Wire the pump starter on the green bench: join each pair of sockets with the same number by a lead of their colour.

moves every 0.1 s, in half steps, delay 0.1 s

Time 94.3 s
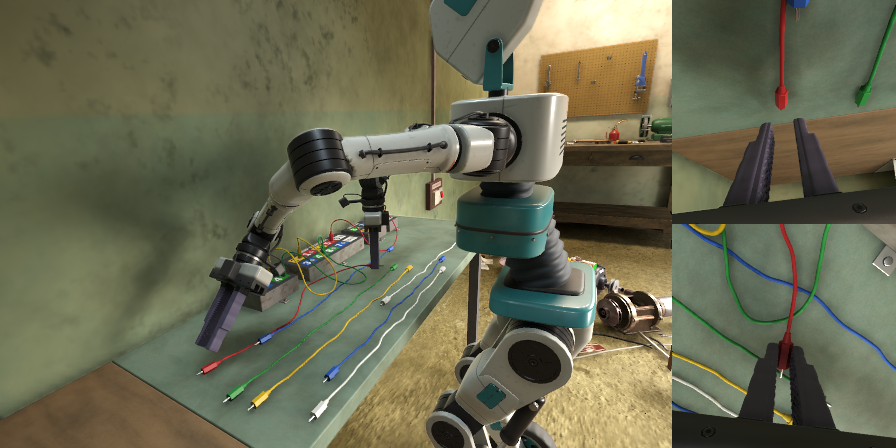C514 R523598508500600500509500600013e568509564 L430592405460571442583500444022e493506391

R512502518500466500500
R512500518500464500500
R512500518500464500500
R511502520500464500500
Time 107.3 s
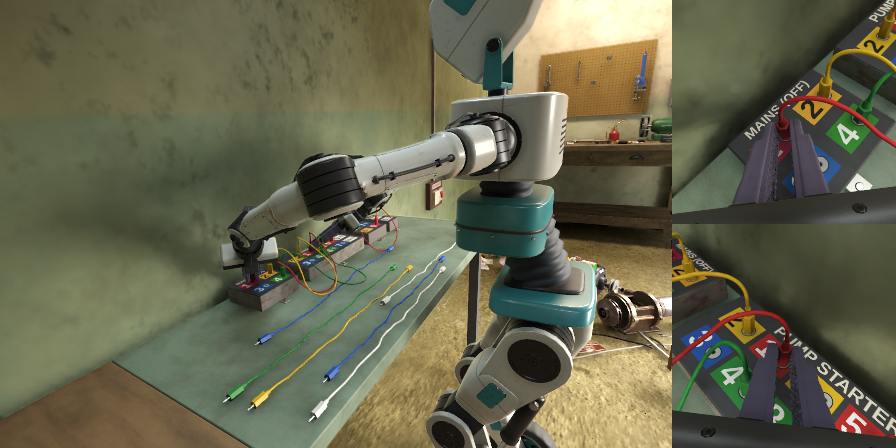C514 R473590537418557491489500599013e588526581 L436590482480570568596500528013e497515384

R501496498502500501509 L501498498500500500509
R500496500499500502500
hold
R504502501
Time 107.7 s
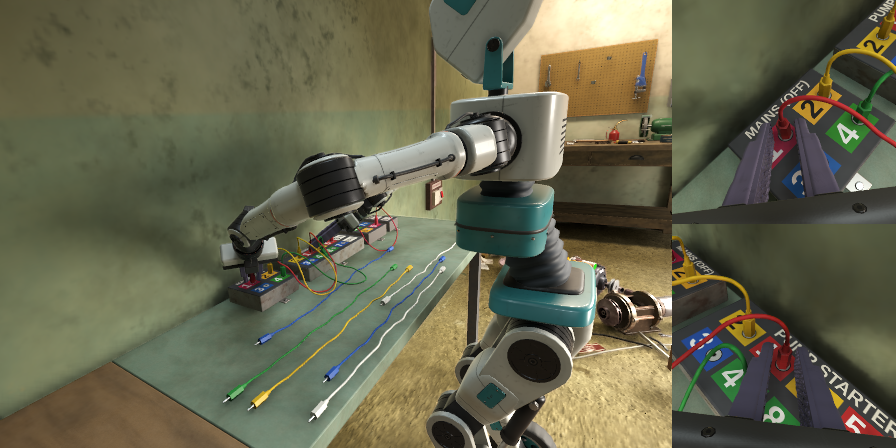C514 R473589537418556491489500599022e588526581 L436590482480570568596500528023e497515384

R510498501 L502494494
R520490503 L504484485
R532478503 L508472471
R545468504 L510460463
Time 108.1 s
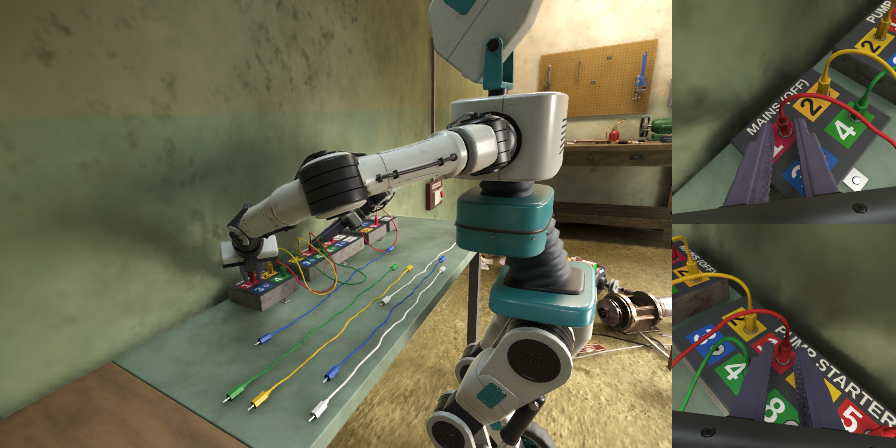C514 R477586537418556491490500599022e591525584 L437586478480570568596500528022e499513380

R553460504501498496500e533460530 L511454458496502501500
R552456506504496493500e526444526 L513452458494504500500
R540458505508494486500e508430515 L511458466487506501500
R528460503512492480500e493416504 L507466475481510503500
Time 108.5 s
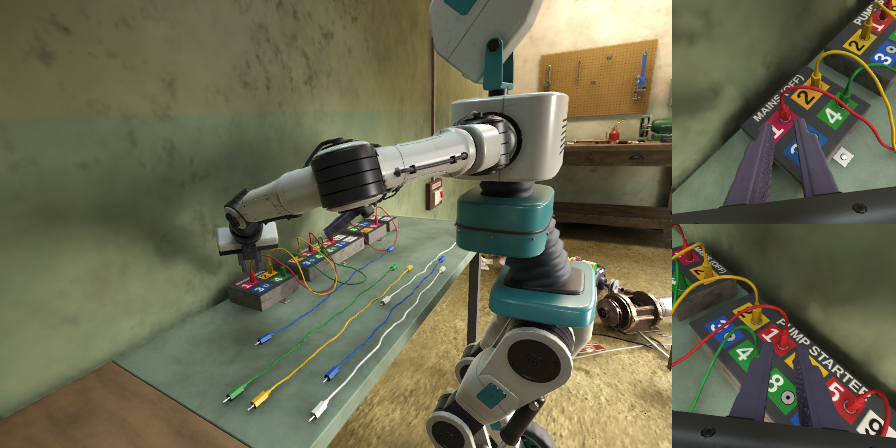C514 R488577539421561491487497599022e597514589 L440576469481574565597503525022e503509373

R516462500515490475500e478402490 L504476485474512505500e499490502
R510464501516488471500e480442488 L503480490471514507500e484478521
R510466503517488469500e469410471 L500484492469514506500
R514474504517488469500 L503486490469514506500
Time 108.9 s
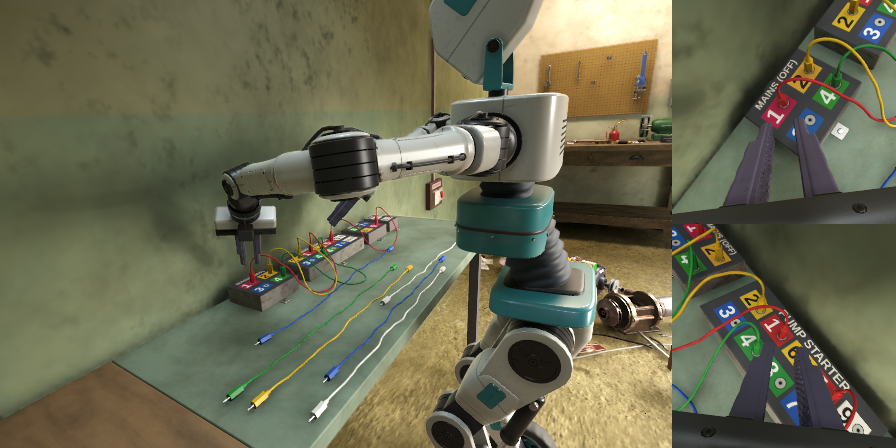C514 R491569539436577493477489597022e592495586 L441571467483585550598511514022e501504376

R521482508518490470500 L505500481469514506500
R531496508517488469500 L506506477469514506500
R538508512517488469500 L511512474469514506500
R542516513518488470500 L513518468469514506500
